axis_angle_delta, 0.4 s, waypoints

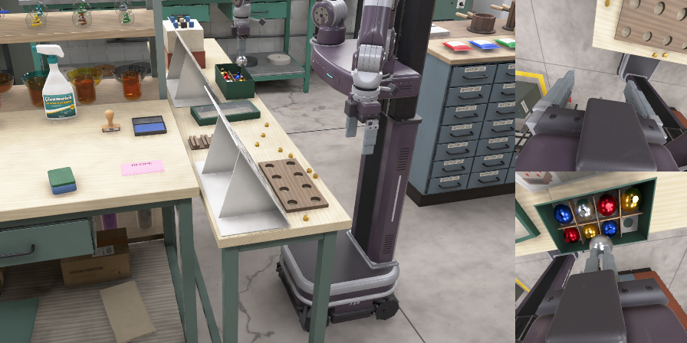R 306 -528 163, 0 1 -100, 1 -100 -1, 11. L 239 498 226, 0 0 -100, 0 -100 0, 94. Base. Camera 847 1645 841, -24 -84 -49, -96 26 2

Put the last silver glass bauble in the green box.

right position: 0.1 -8.7 -0.4; rotation: -0.90 -0.05 -0.43 1.2; gripper: 0.8
left position: 0.0 -0.1 0.0
base: 0.0 0.0 0.0
